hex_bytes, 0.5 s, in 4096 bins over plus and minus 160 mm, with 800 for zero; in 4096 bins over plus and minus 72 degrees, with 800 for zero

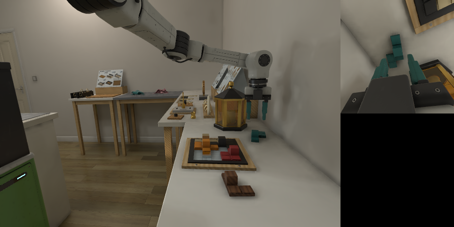R 349 196 743, 0 100 0, -92 0 39, 47. Base. Camera 296, -1 22 98, 100 5 0

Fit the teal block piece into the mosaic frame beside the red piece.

7E180DAC4800800800809800800800
